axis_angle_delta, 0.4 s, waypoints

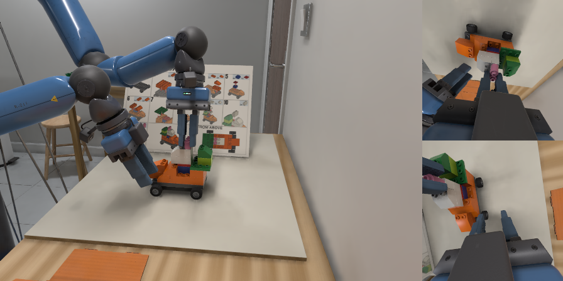R 488 -58 84, 40 15 -90, 10 -99 -12, 38. L 561 11 144, 3 -30 -95, 100 9 0, 15. Base. Camera 743 -614 396, -18 92 -36, 98 20 1

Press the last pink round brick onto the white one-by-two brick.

right position: 0.1 0.0 0.0
left position: 0.0 0.1 -0.3; rotation: 0.48 0.42 0.77 0.7; gripper: 3.0
base: 0.0 0.0 0.0
